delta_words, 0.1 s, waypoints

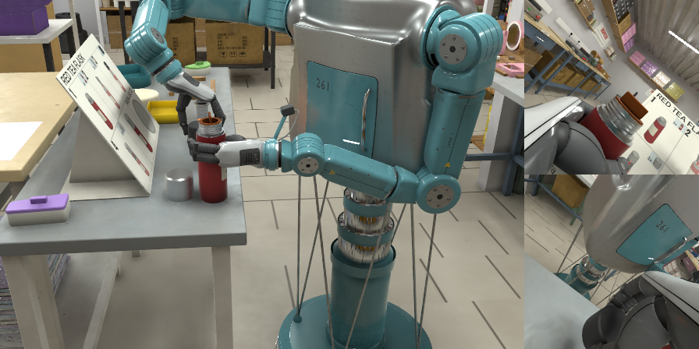R -142 440 1153, -1 100 0, 100 1 -3, 44, tips 14 16 124, 21 75 125, 3 76 125. L -127 418 1028, -78 1 63, 63 0 78, 18, tips 15 -32 123, 21 -71 123, 4 -59 123. Base. Camera 537, 0 43 90, 100 0 0

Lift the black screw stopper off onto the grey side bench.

R left 6 down 59 away 22 cw 11 close 14t502534491i499478494m502487497 L down 1 away 1 tipright 1 close 15t501478493i499506500m500509497 B500500500
